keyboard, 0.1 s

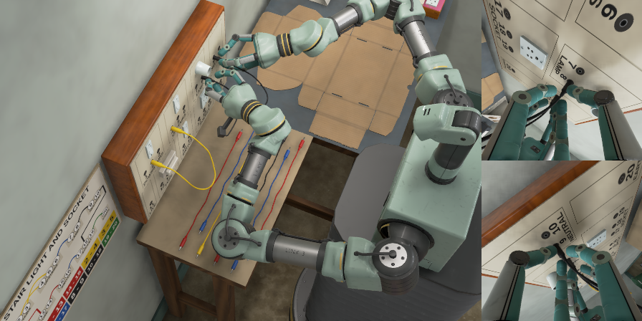R -44 1311 1050, -96 27 -7, 19 43 -89, 19, tips 0 -18 146, 15 8 147, -15 9 146. L -68 1311 976, -59 27 76, -78 -42 -46, 19, tips 0 18 147, 15 -9 146, -15 -9 147. Base. Camera 1660, 0 87 49, 100 0 0

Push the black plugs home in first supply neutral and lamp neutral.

R> x1 thumb 0 2 0 index -2 -1 0 middle 1 -1 0
